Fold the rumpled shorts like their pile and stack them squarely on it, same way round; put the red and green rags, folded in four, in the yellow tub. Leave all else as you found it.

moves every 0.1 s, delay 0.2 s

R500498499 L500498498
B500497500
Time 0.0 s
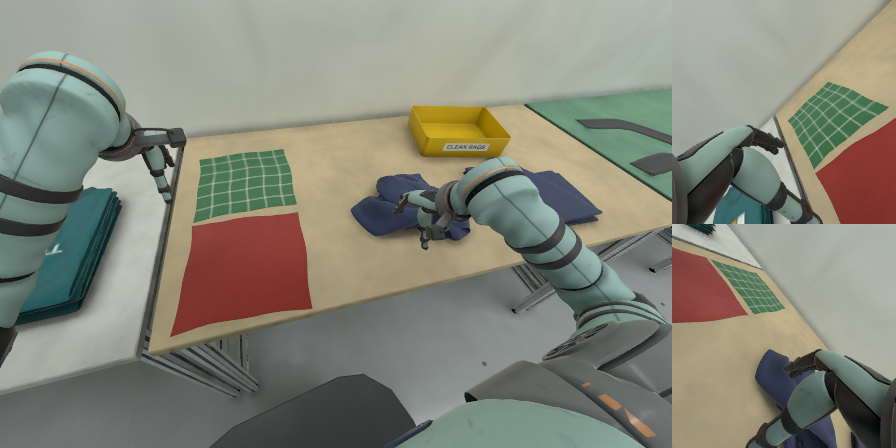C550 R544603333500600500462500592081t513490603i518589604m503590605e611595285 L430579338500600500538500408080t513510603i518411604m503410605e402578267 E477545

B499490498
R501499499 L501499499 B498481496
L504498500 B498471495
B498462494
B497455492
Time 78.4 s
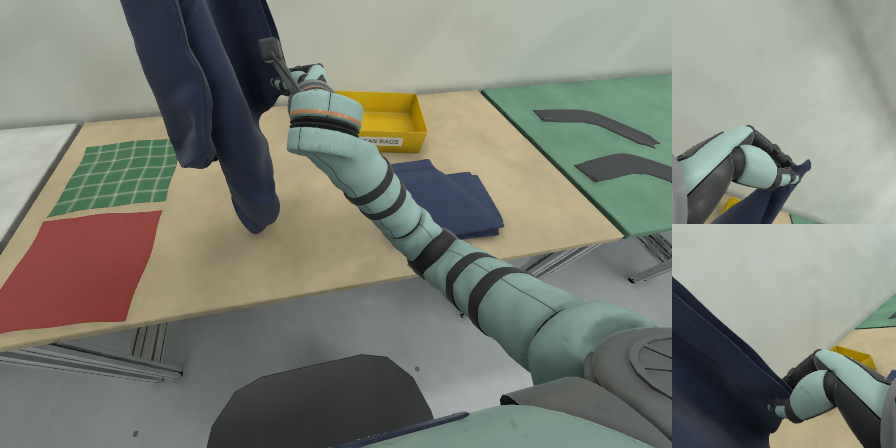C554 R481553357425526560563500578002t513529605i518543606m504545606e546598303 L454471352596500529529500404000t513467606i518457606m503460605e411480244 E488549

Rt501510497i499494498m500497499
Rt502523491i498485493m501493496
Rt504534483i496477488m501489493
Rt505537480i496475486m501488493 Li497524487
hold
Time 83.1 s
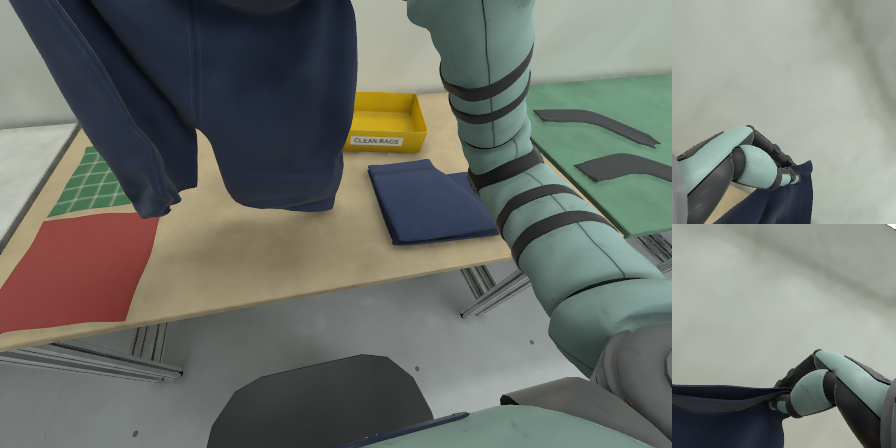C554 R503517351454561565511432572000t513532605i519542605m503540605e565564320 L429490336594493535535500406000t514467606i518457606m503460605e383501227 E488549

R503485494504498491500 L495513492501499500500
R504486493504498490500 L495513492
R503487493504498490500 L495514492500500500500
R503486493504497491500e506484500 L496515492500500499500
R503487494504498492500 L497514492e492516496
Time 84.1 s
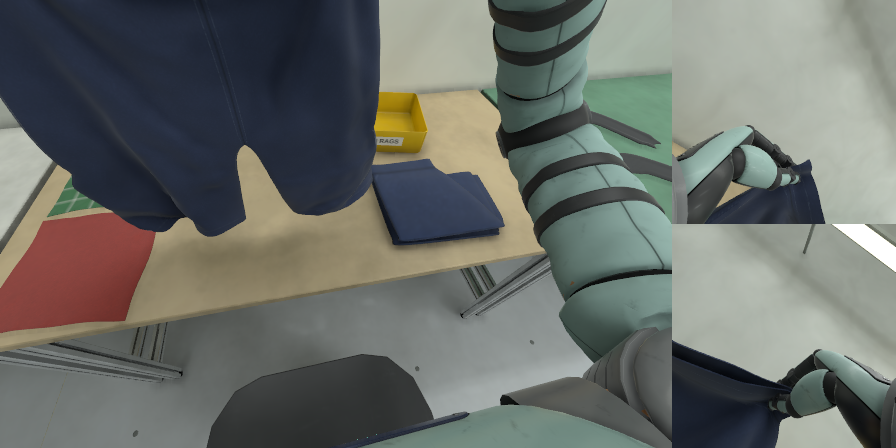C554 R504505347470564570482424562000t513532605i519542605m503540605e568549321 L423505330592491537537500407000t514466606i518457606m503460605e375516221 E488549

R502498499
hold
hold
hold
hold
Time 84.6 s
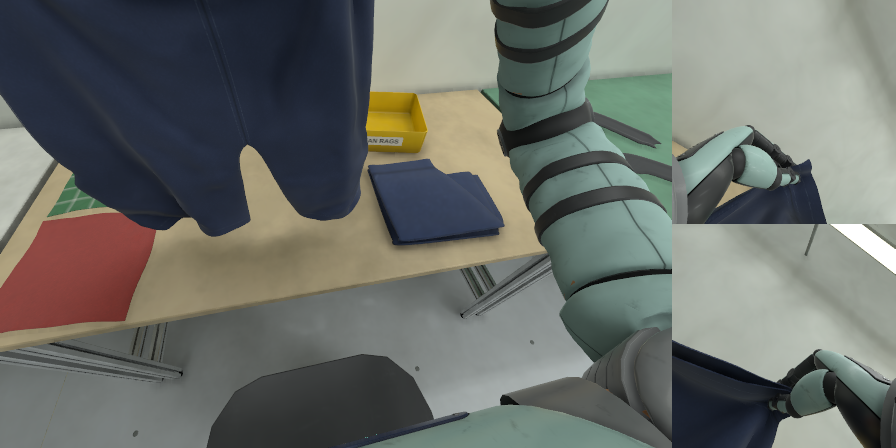C554 R505505347470564571482424562000t513532605i519542605m503540605e568549321 L423506330593491537537500407000t514466606i518457606m503460605e375516221 E488549

hold
L502498498
hold
L502498498
hold
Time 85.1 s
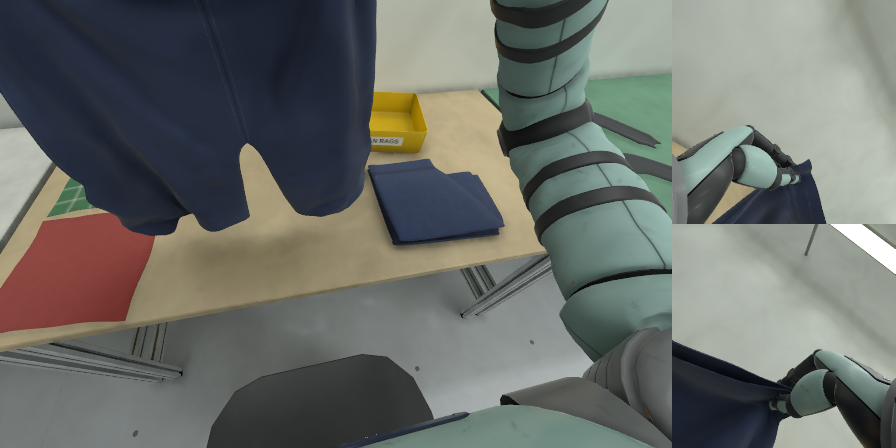C554 R505505347470564571482424562000t513532605i519542605m503540605e568549321 L423506330593491537537500407000t514466606i518457606m503460605e375516221 E488549

hold
hold
E505496
E524481
E548461
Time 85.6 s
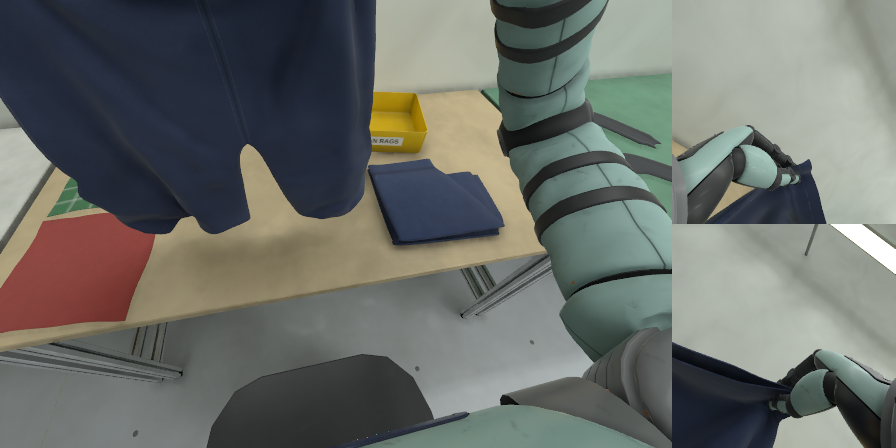C554 R505505347471564571482424562000t513532605i519542605m503540605e568549321 L424506330593491536537500407000t514466606i518457606m503460605e375516222 E489548

E562449
E556455
hold
hold
hold
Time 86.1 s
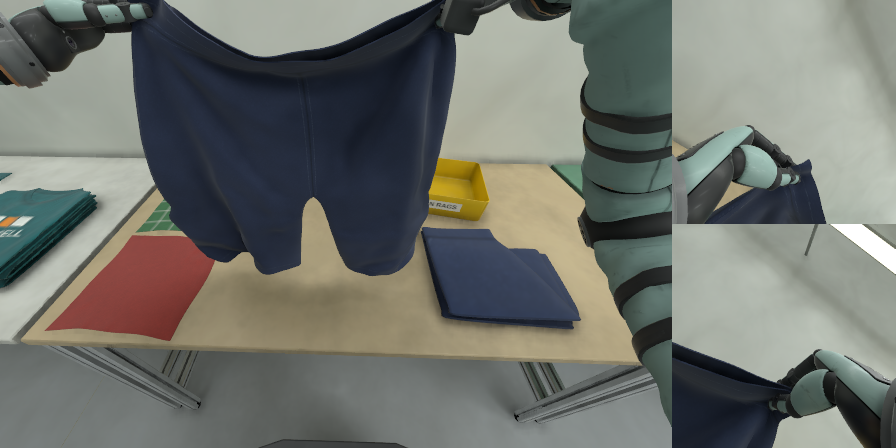C542 R535509340490564576499424565000t513532605i519542605m503540605e589553299 L452510345599491512512500401000t514466606i518457606m503460605e376520252 E504536

hold
hold
hold
hold
hold
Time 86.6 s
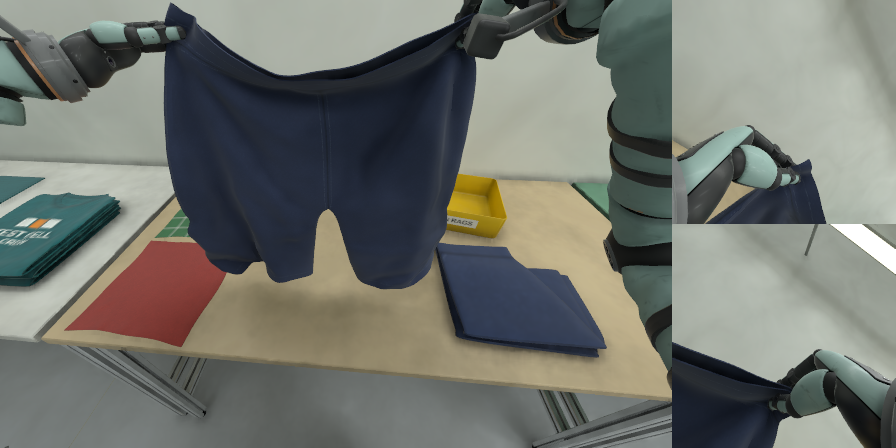C542 R537510339491564576500424565000t513532605i519542605m503540605e590554297 L454510345599491510510500400000t514466606i518457606m503460605e377520254 E505536

hold
hold
hold
hold
hold
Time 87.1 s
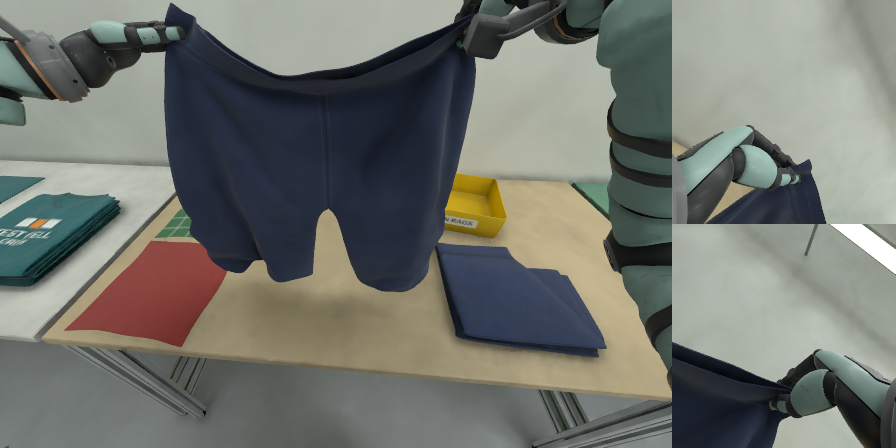C542 R537510339491564576500424565000t513532605i519542605m503540605e590554297 L454510345599491510510500400000t514466606i518457606m503460605e377520254 E505536

hold
hold
hold
hold
hold
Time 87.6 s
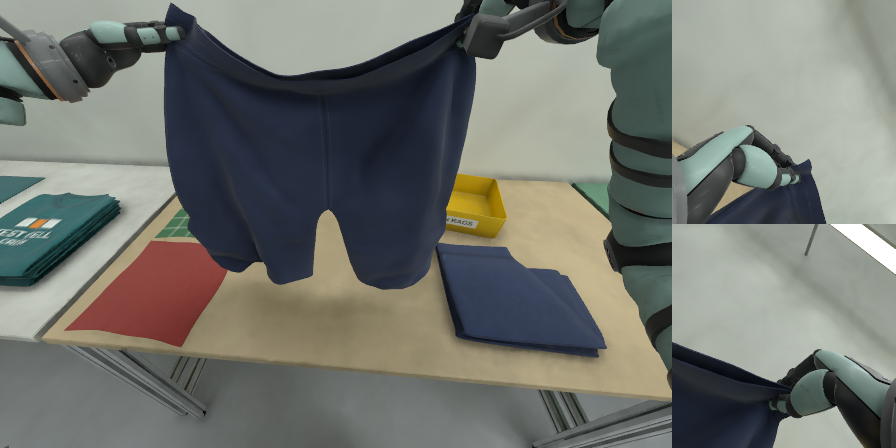C542 R537510339491564576500424565000t513532605i519542605m503540605e590554297 L454510345599491510510500400000t514466606i518457606m503460605e377520254 E505536

hold
hold
hold
hold
hold
hold
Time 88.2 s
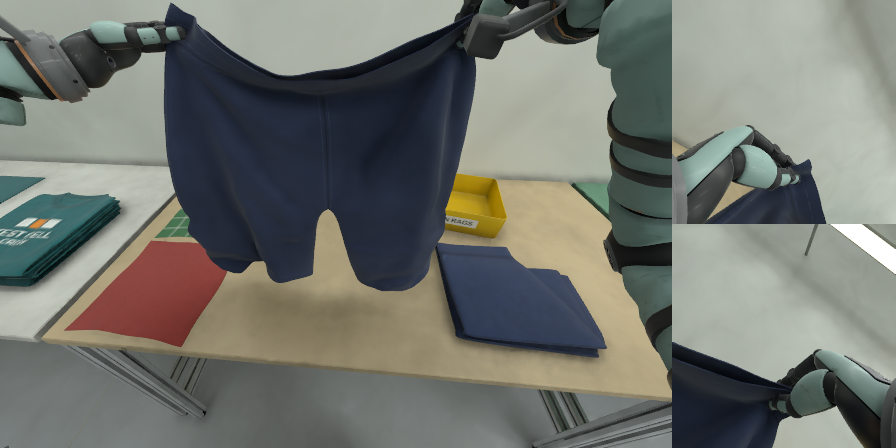C542 R537510339491564576500424565000t513532605i519542605m503540605e590554297 L454510345599491510510500400000t514466606i518457606m503460605e377520254 E505536

hold
hold
B496502500
B485507500
B472513500
L496495490 B460518500
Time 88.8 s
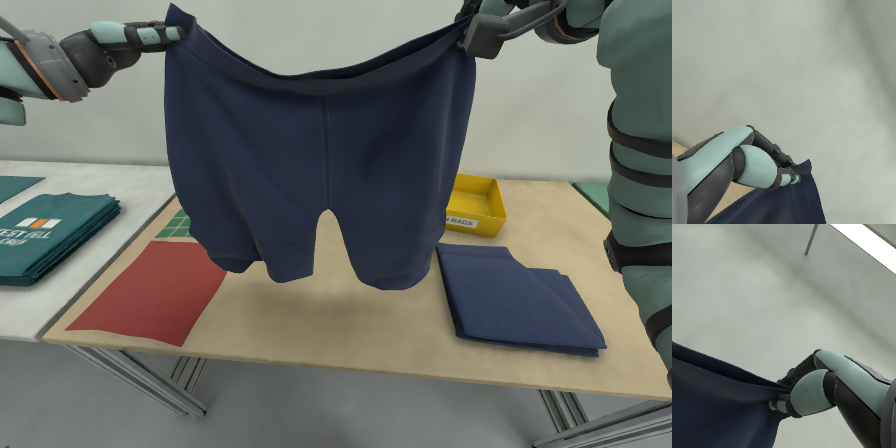C542 R536510339491565576500424565000t513532605i519542605m503540605e589553294 L454510345599491510510500400000t514466606i518457606m503460605e375520251 E505536

B453522500
B451523500
B454522500
B462518500
B474512500
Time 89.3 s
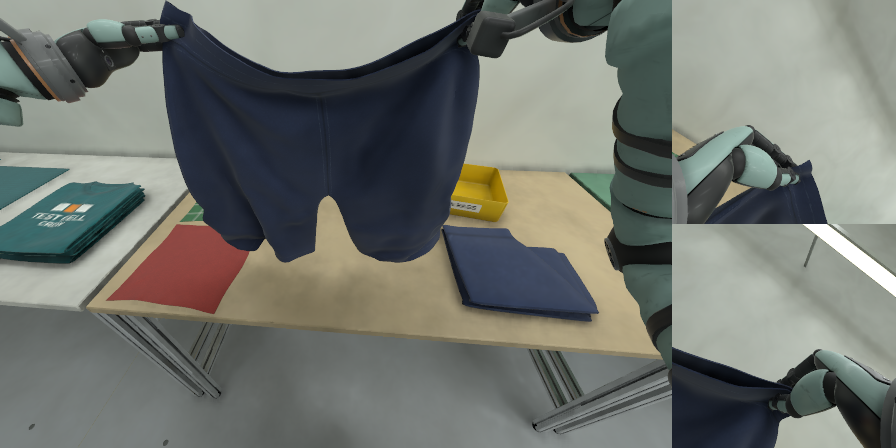C541 R536509338491564577500423564000t513532605i519542605m503540605e590554296 L454509345599491510510501400000t514466606i518457606m503460605e376520254 E505536

B488506500
hold
hold
hold
hold
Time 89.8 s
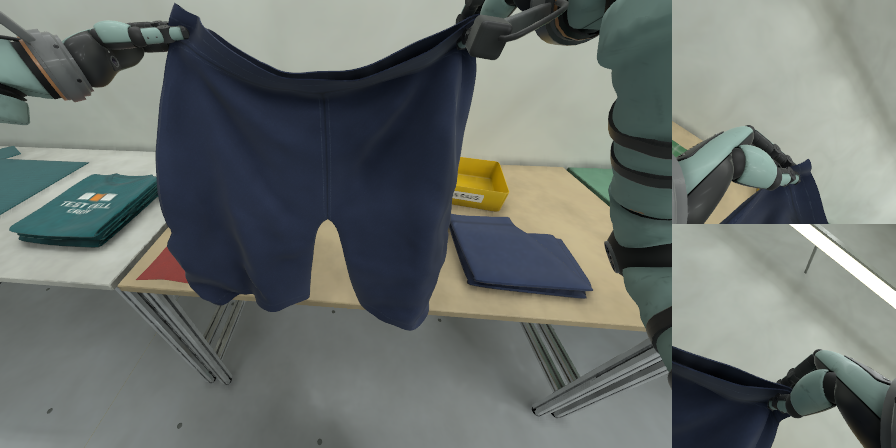C541 R537510339491564576500424565000t513532605i519542605m503540605e591554297 L455510346599491510510500400000t514466606i518457606m503460605e377520255 E505536

hold
hold
hold
hold
hold
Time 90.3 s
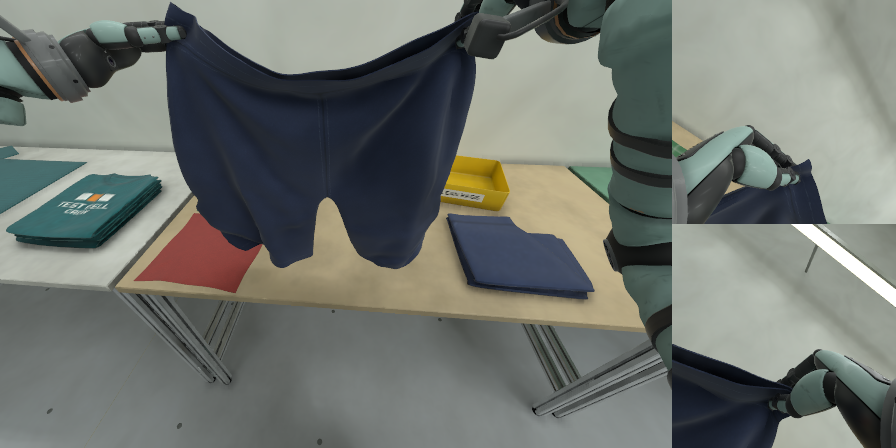C541 R537509339491564576500423564000t513532605i519542605m503540605e591554298 L454510345599491510510500400000t514466606i518457606m503460605e377520255 E505536

hold
hold
hold
hold
hold
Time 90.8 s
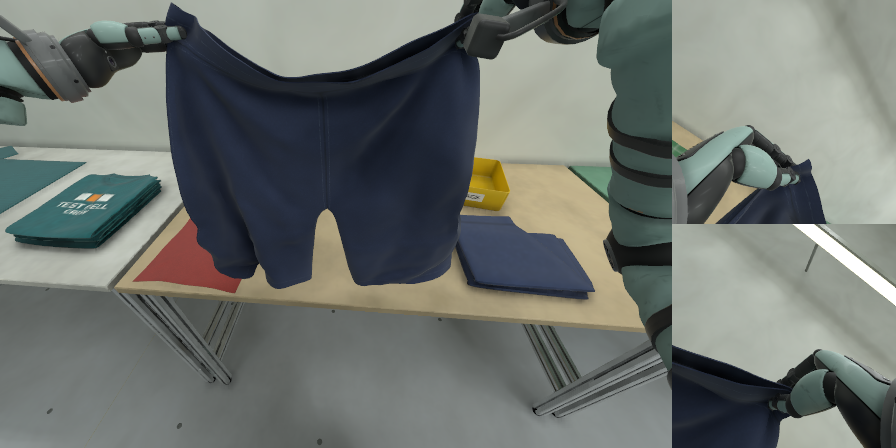C542 R537510339491564576500424565000t513532605i519542605m503540605e590554297 L454510345599491510510500400000t514466606i518457606m503460605e377520254 E505536

hold
hold
hold
hold
hold
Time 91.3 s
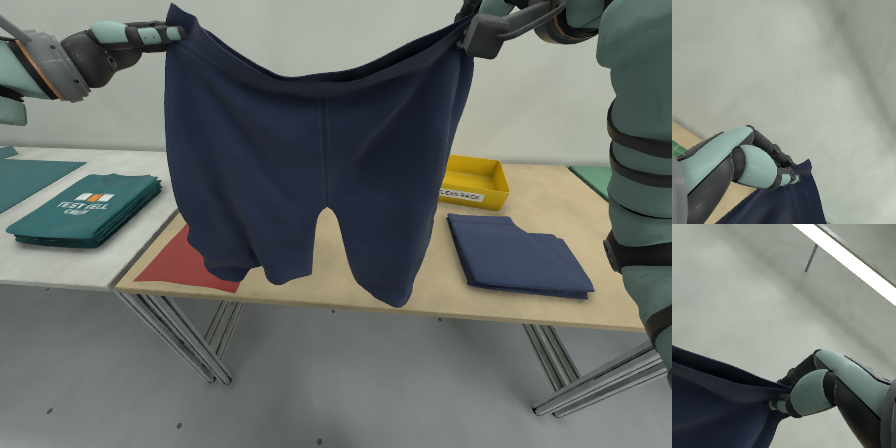C542 R537510339491564576500424565000t513532605i519542605m503540605e590554297 L454510345599491510510500400000t514466606i518457606m503460605e377520254 E505536

hold
hold
hold
hold
hold
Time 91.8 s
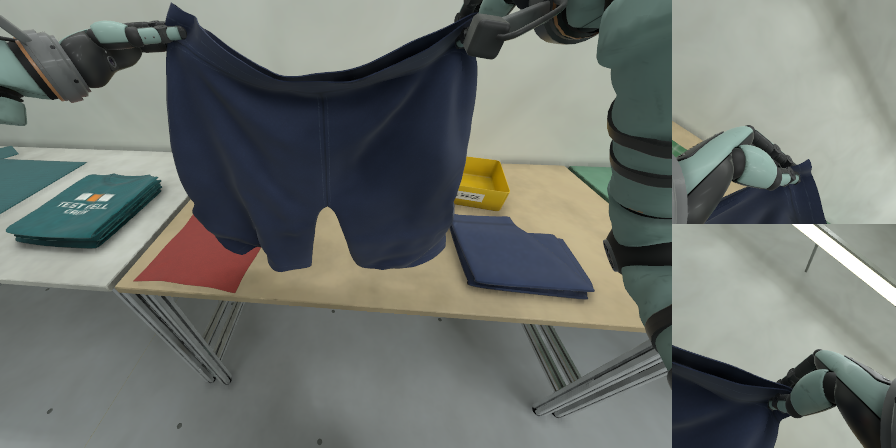C542 R537510339491564576500424565000t513532605i519542605m503540605e590554297 L454510345599491510510500400000t514466606i518457606m503460605e377520254 E505536

hold
hold
hold
hold
hold
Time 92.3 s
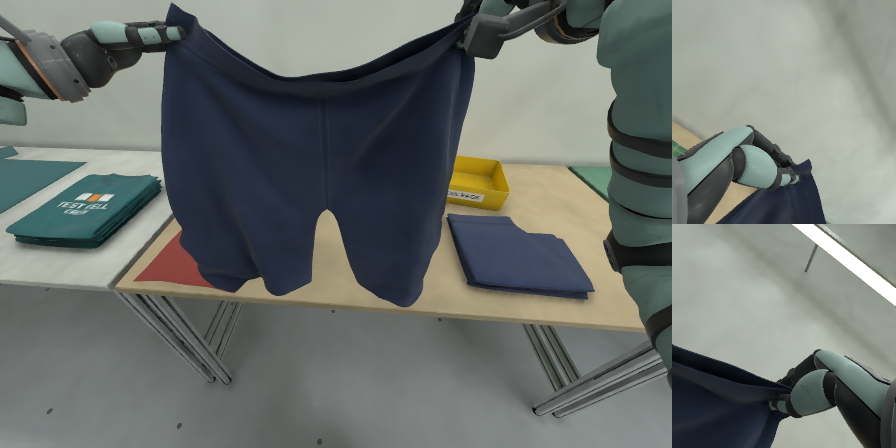C542 R537510339491564576500424565000t513532605i519542605m503540605e590554297 L454510345599491510510500400000t514466606i518457606m503460605e377520254 E505536

hold
hold
hold
hold
hold
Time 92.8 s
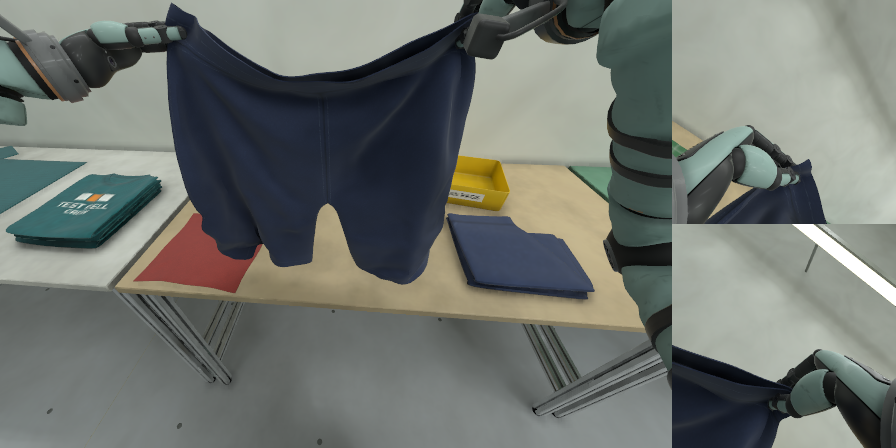C542 R537510339491564576500424565000t513532605i519542605m503540605e590554297 L454510345599491510510500400000t514466606i518457606m503460605e377520254 E505536

hold
hold
hold
hold
hold
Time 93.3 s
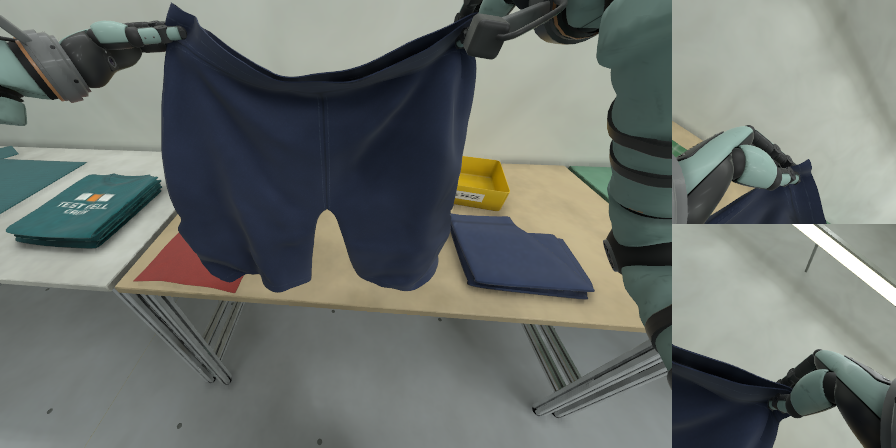C542 R537510339491564576500424565000t513532605i519542605m503540605e590554297 L454510345599491510510500400000t514466606i518457606m503460605e377520254 E505536

hold
hold
hold
hold
hold
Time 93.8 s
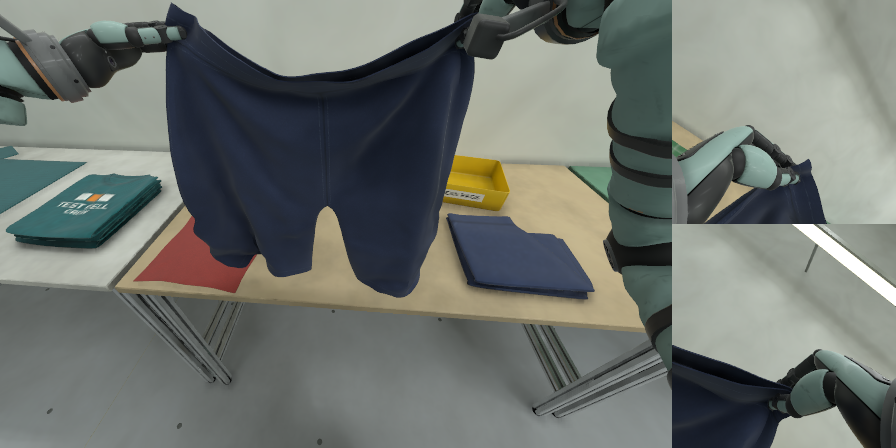C542 R537510339491564576500424565000t513532605i519542605m503540605e590554297 L454510345599491510510500400000t514466606i518457606m503460605e377520254 E505536

hold
hold
hold
hold
hold
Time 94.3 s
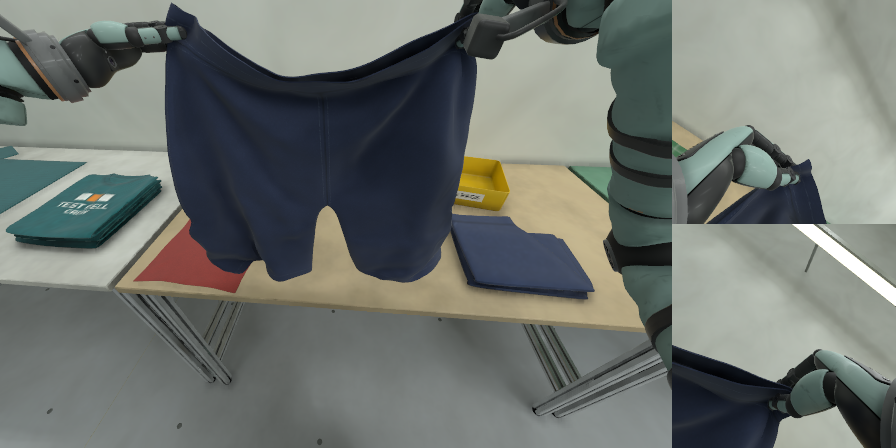C542 R537510339491564576500424565000t513532605i519542605m503540605e590554297 L454510345599491510510500400000t514466606i518457606m503460605e377520254 E505536

hold
hold
hold
hold
hold
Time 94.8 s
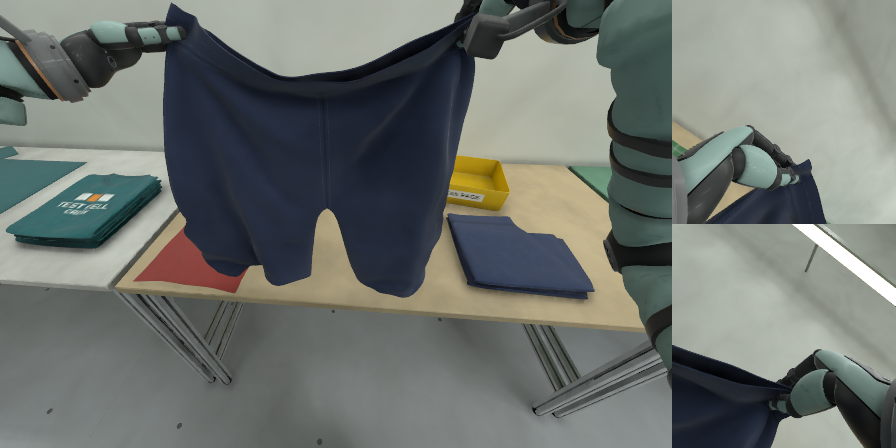C542 R537510339491564576500424565000t513532605i519542605m503540605e590554297 L454510345599491510510500400000t514466606i518457606m503460605e377520254 E505536

hold
hold
hold
hold
hold
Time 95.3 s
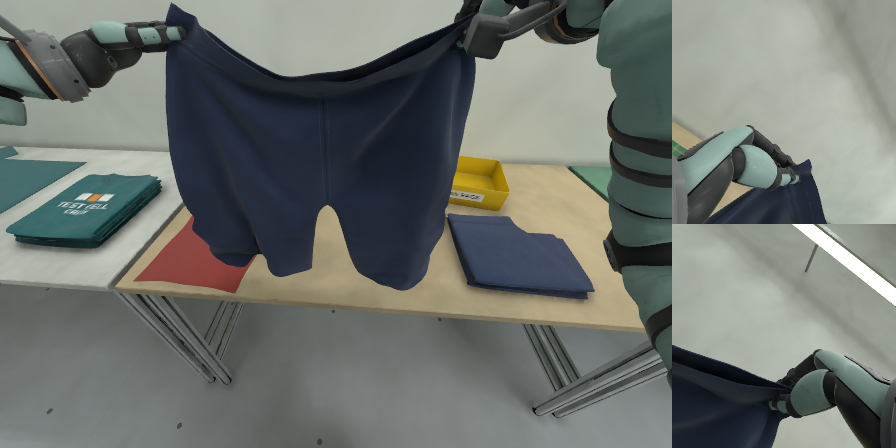C542 R537510339491564576500424565000t513532605i519542605m503540605e590554297 L454510345599491510510500400000t514466606i518457606m503460605e377520254 E505536

hold
hold
hold
hold
hold
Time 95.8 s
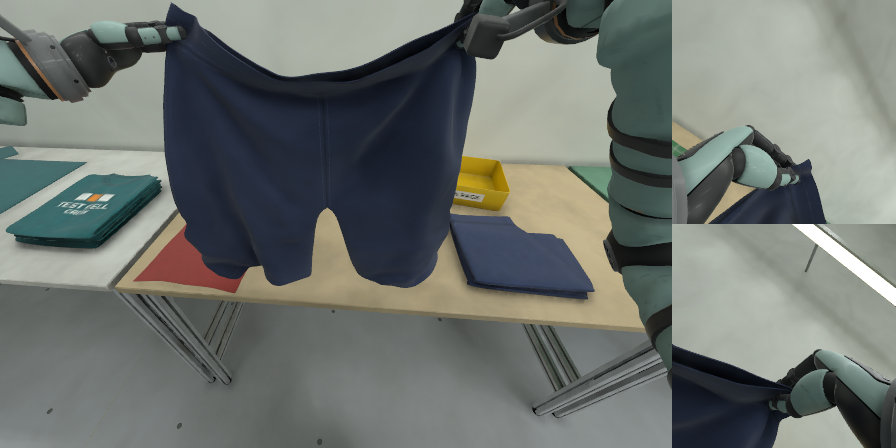C542 R537510339491564576500424565000t513532605i519542605m503540605e590554297 L454510345599491510510500400000t514466606i518457606m503460605e377520254 E505536

hold
hold
hold
hold
hold
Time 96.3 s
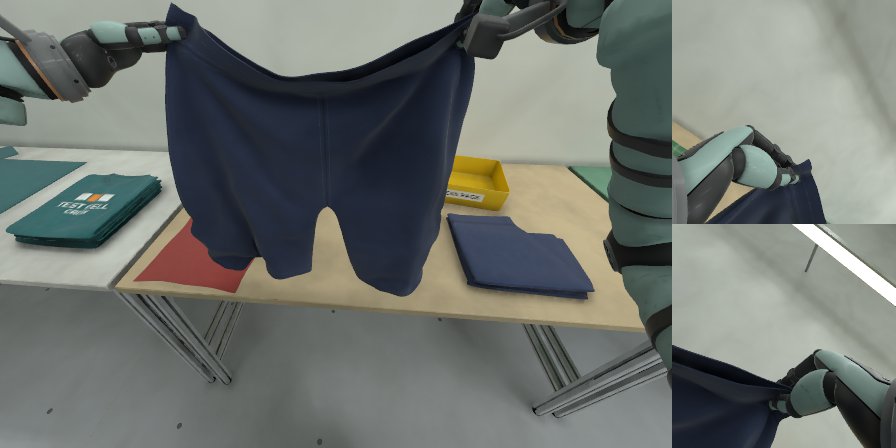C542 R537510339491564576500424565000t513532605i519542605m503540605e590554297 L454510345599491510510500400000t514466606i518457606m503460605e377520254 E505536

hold
hold
hold
hold
hold
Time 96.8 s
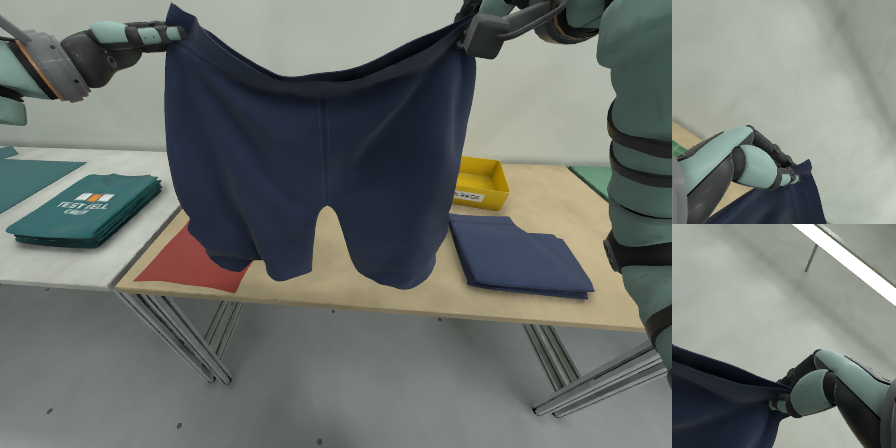C542 R537510339491564576500424565000t513532605i519542605m503540605e590554297 L454510345599491510510500400000t514466606i518457606m503460605e377520254 E505536

hold
hold
hold
hold
hold
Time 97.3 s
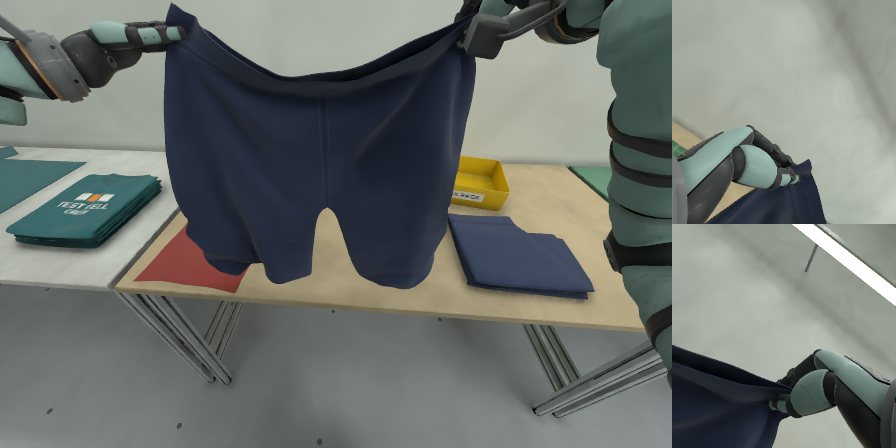C542 R537510339491564576500424565000t513532605i519542605m503540605e590554297 L454510345599491510510500400000t514466606i518457606m503460605e377520254 E505536

hold
hold
hold
hold
hold
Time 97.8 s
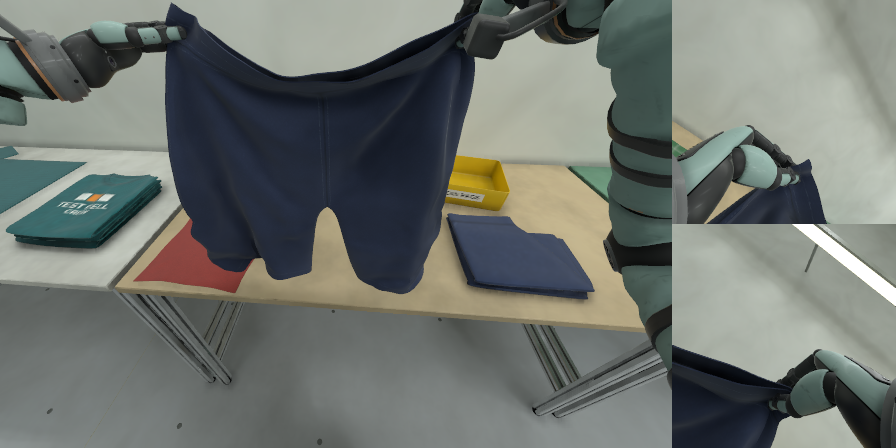C542 R537510339491564576500424565000t513532605i519542605m503540605e590554297 L454510345599491510510500400000t514466606i518457606m503460605e377520254 E505536

hold
hold
hold
hold
hold
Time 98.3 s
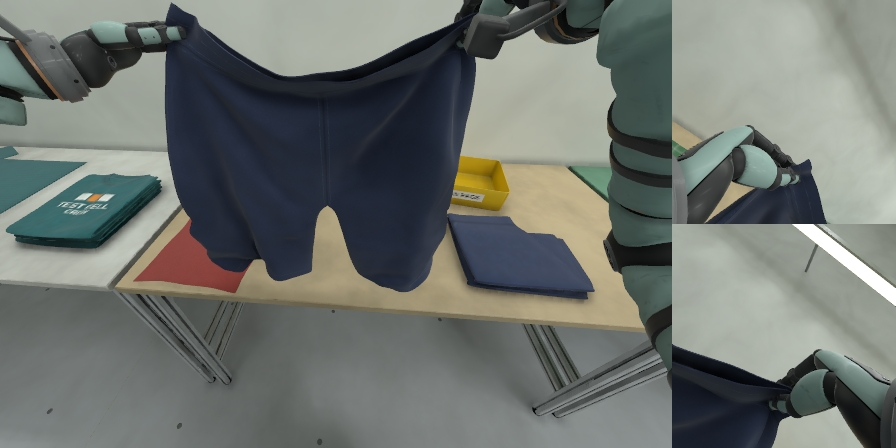C542 R537510339491564576500424565000t513532605i519542605m503540605e590554297 L454510345599491510510500400000t514466606i518457606m503460605e377520254 E505536

hold
hold
hold
hold
hold
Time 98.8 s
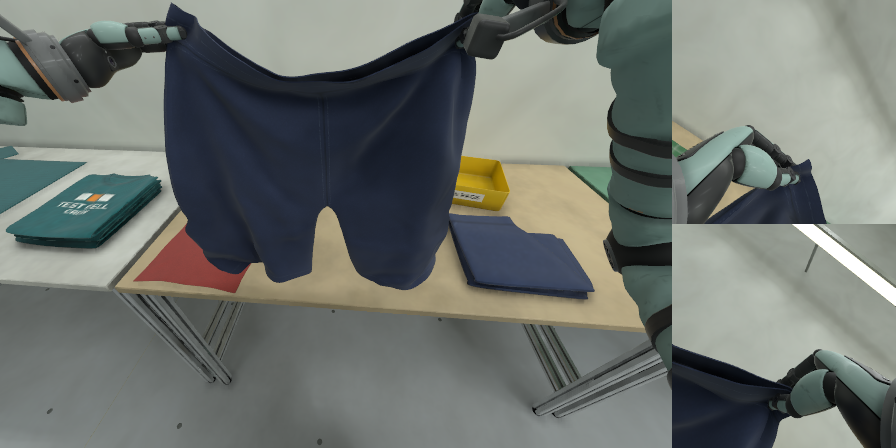C542 R537510339491564576500424565000t513532605i519542605m503540605e590554297 L454510345599491510510500400000t514466606i518457606m503460605e377520254 E505536

hold
hold
hold
hold
hold
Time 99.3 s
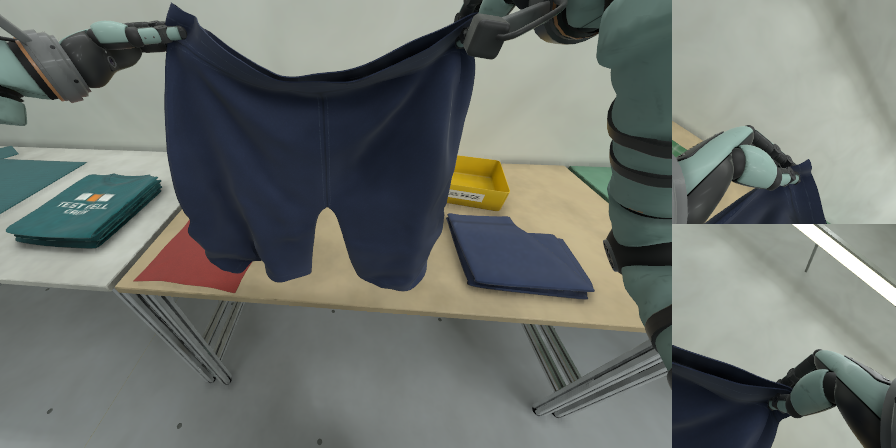C542 R537510339491564576500424565000t513532605i519542605m503540605e590554297 L454510345599491510510500400000t514466606i518457606m503460605e377520254 E505536

hold
hold
hold
hold
hold
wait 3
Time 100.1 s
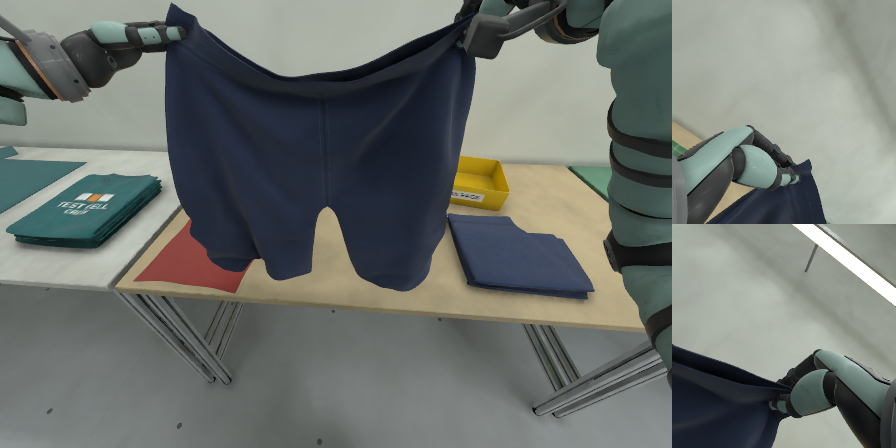C542 R537510339491564576500424565000t513532605i519542605m503540605e590554297 L454510345599491510510500400000t514466606i518457606m503460605e377520254 E505536

hold
hold
hold
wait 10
L501498498501498502500
R502499498499499500500 L501498497503496504500
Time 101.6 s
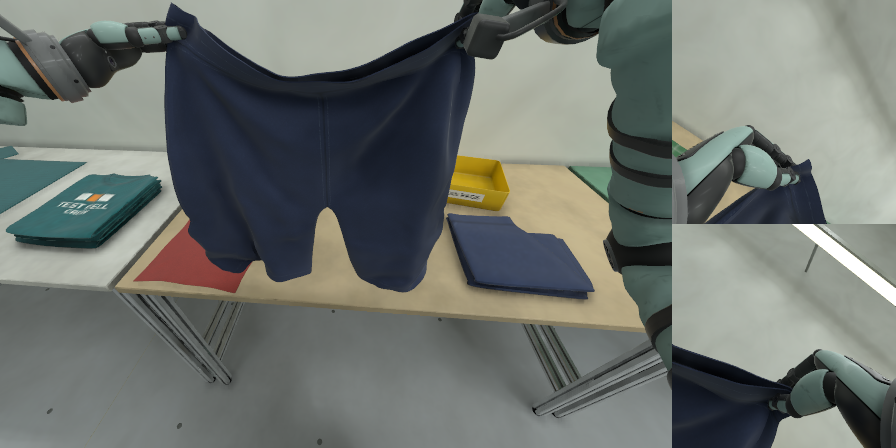C542 R537510339491564576500424565000t513532605i519542605m503540605e590554297 L454510345599491510510500400000t514466606i518457606m503460605e377520254 E505536

R503500498 L500498497504493507500
R504500498499499500500 L500498497505491509500
R504499498498499500500 L502497496506489510500
R504500498497498500500 L502498496507488511500e498503498
R504500498497498500500 L501499496507488512500e498505500
